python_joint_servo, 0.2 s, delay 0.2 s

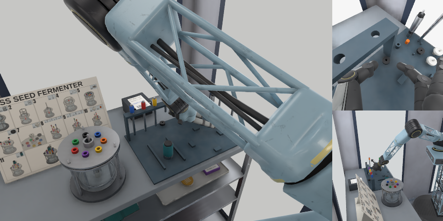R joints -44 65 -40 107 4 -9 145, 824 57 56, 58 -32 -75, -45 -89 3, 50, tips 0 -38 176, 30 125 157, 0 35 178, -30 124 157. Torso joints 647. Camera 2 285 690, 81 -12 -58, -16 -99 -1
arm.servo_j([-0.774, 1.133, -0.690, 1.862, 0.073, -0.150, 2.526])
arm.gripper.move(0.050)
arm.move_thumb(0.000, -0.038, 0.176)
arm.move_index(0.030, 0.125, 0.157)
arm.move_middle(0.000, 0.035, 0.178)
arm.move_ring(-0.030, 0.124, 0.157)
torso.move(0.647)

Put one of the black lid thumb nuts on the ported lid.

arm.servo_j([-0.761, 1.150, -0.683, 1.838, 0.076, -0.148, 2.525])
arm.gripper.move(0.048)
arm.move_thumb(0.000, -0.036, 0.176)
arm.move_ring(-0.030, 0.124, 0.158)
